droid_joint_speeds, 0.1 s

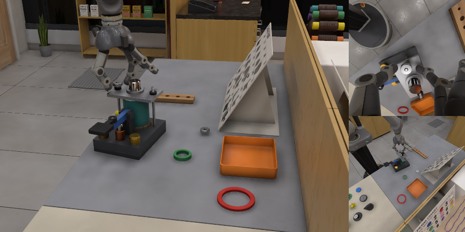R joints -28 26 9 110 -18 50 -22, 476 295 176, 1 2 -100, 67 74 2, 46, tips 0 -36 176, 30 125 157, 0 33 178, -30 122 159. Torso joints 853. Base. Camera 812 -893 625, -12 90 -42, 99 13 -2

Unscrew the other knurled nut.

[0.00, 0.00, 0.00, 0.00, 0.00, 0.00, 0.00, 0.76, 0.000, 0.000, 0.000, 0.000, 0.000, 0.000, 0.000, 0.000, 0.000, 0.000, 0.000, 0.000, 0.000, 0.000, 0.000, 0.00]
